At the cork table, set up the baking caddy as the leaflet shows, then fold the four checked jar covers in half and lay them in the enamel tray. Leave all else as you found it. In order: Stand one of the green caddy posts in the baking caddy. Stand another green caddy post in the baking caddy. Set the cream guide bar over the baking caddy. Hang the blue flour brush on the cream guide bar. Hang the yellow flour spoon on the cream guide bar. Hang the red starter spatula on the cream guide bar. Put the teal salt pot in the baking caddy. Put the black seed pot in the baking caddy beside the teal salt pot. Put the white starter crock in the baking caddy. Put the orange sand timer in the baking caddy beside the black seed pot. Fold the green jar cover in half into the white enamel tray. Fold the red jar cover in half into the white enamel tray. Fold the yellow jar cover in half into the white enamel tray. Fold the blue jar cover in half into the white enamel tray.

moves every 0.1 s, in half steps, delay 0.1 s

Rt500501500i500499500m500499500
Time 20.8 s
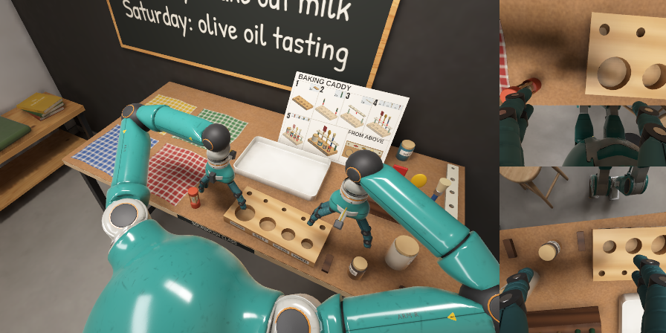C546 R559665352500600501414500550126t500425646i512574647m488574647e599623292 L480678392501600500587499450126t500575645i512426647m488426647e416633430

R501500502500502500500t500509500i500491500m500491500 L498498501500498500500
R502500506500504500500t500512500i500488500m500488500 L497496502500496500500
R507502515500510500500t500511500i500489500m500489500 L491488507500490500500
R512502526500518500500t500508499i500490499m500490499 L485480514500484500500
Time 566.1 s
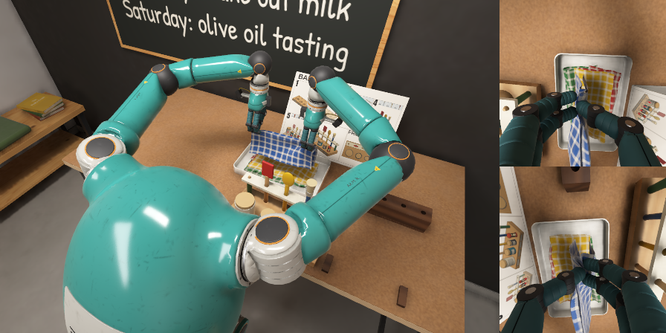C546 R549659430498600498453497412000t500495641i512508644m488506646e579615364 L507660453498600497547503588000t500501641i512485646m488486646e434615454

R488514479492500503500 L490514480492500503500
R488514481492500503500 L489516483492500503500
R489514483494500505500 L491516485494500505500
R491514485495500504500 L493516488495500504500
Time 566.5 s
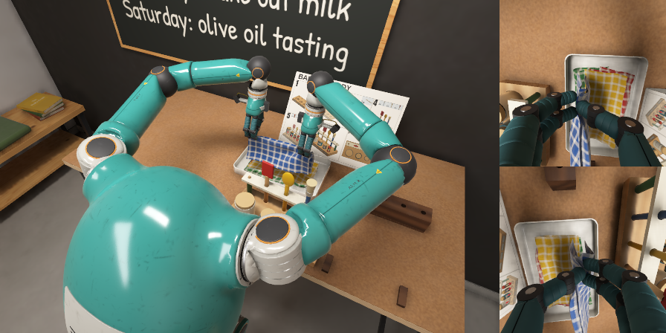C546 R547662425496600493453492412000t500495641i512508644m488506646e580617363 L505664449495600492547509588000t500501641i512485646m488486646e433617454

R494516489497500502500 L497518492
R496518495 L498518497498500501500
R499520498498500501500 L500518500
R499518498 L501518502498500501500
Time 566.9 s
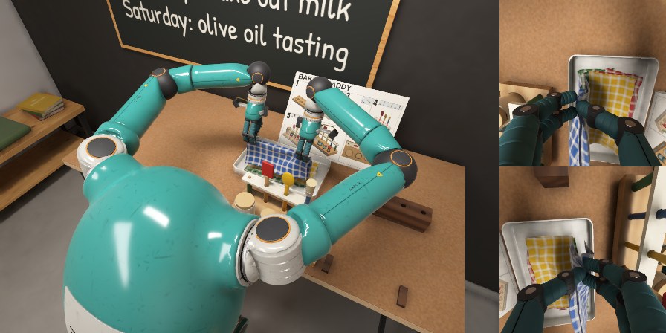C546 R546665424495599491453490412000t500495641i512508644m488506646e581619363 L504667448494599491547511588000t500501641i512485646m488486646e433619455

R500518500498500501500 L501518502
R500518500 L501516502
R501516502498500501500 L502514503
R504514505 L502514506
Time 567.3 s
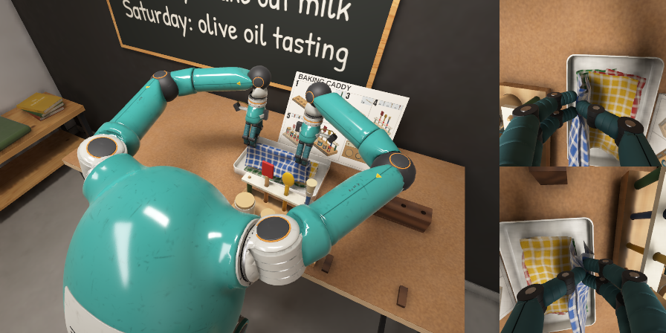C546 R546670424494599490454488412000t500495641i512508644m488506646e581622363 L505671448494599490547511588000t500501641i512485646m488486646e433621455

R505514506 L502514506
R503514508e498498504 L503514508
R503512508 L506512508
R506512508 L506512508
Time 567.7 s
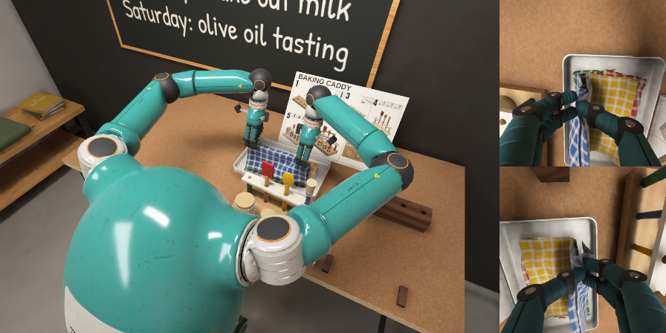C546 R547673425494599490454488412000t500495641i512508644m488506646e581622364 L505674450494599490547512588000t500501641i512485646m488486646e434623455

R506510511 L505512509
R507510512 L506512511
R508510514 L507510512
R508510514 L507510512
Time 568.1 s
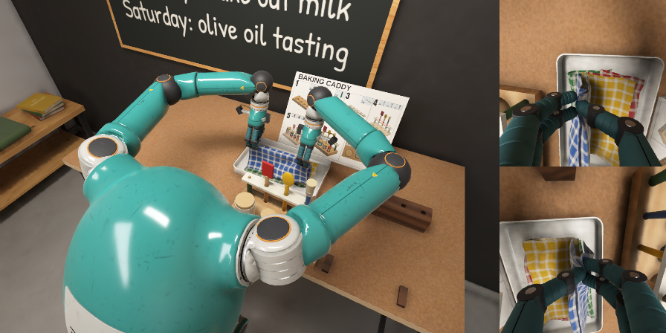C546 R548675428493599490454488412000t500495641i512508644m488506646e580623365 L507677452494599490546512588000t500501641i512485646m488486646e435624454

R507510512 L507510512
R507510512 L507510512
R508510514 L507510512
R508510514 L507512512
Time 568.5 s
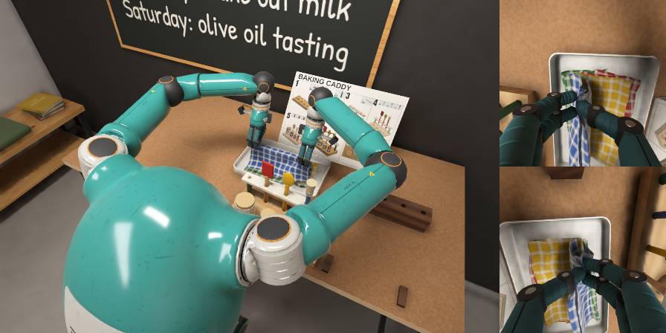C546 R550677431493599490454488412000t500495641i512508644m488506646e578625367 L508679455494599490547512588000t500501641i512485646m488486646e437625454

R507510512 L507512512
R507510512 L507510512
R507510512 L507510512
R507510512 L507512512
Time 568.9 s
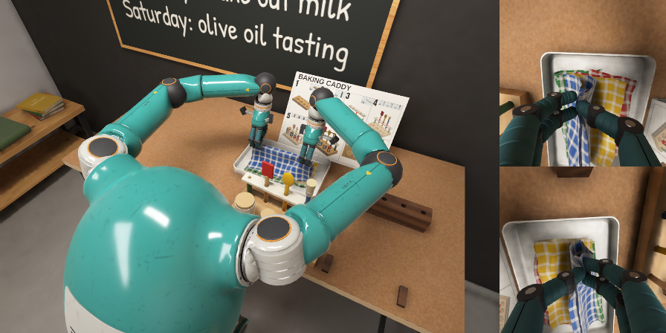C546 R551679433493599490454488412000t500495641i512508644m488506646e577625368 L510681457494599490547512588000t500501641i512485646m488486646e439626453

R509508511 L506510511
R507508509 L506508508
R503506508 L505506506
R501504504
